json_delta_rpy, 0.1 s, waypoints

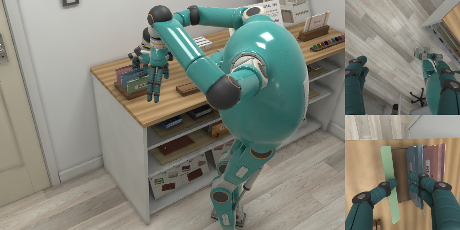R 549 -92 124, 32 -9 -94, 70 -65 30, 20, tips 0 -19 145, 12 18 147, -12 19 146. L 283 388 393, 0 1 -100, 1 -100 -1, 126, tips 0 75 145, 12 -74 147, -12 -74 147. Base. Camera -39 1378 1059, 21 -77 -60, -96 -28 2

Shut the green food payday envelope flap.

{"right": {"position": {"x": -7.9, "y": 7.1, "z": -8.0}, "rotation": {"roll": 0.0, "pitch": 0.2, "yaw": 0.6}, "grip": 0.17, "thumb": {"thumb_x": 0.0, "thumb_y": -1.3, "thumb_z": 0.3}, "index": {"index_x": 0.0, "index_y": 0.5, "index_z": 0.0}, "middle": {"middle_x": 0.0, "middle_y": 0.5, "middle_z": 0.0}}, "left": {"position": {"x": -0.2, "y": 0.3, "z": 0.7}, "rotation": {"roll": -0.7, "pitch": 0.1, "yaw": -0.5}}, "base": {"forward": -0.3, "left": -0.4, "turn_left": 0.0}}
